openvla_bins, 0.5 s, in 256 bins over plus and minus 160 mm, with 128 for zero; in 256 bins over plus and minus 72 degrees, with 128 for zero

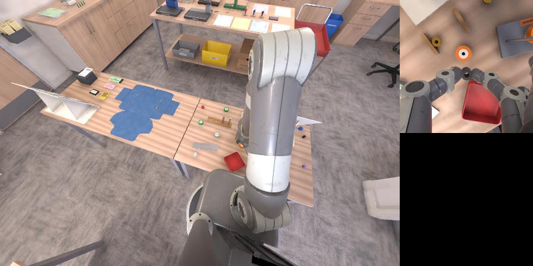R 289 65 894, 20 35 91, 55 73 -41, 12, tips 0 -19 175, 30 105 171, 0 17 178, -30 103 173. Base. Camera 1722, 0 -48 -88

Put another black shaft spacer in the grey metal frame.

194 133 61 127 162 192 0 128 131 127 128 124 130 128 123 125 128 124 129 128 128 128
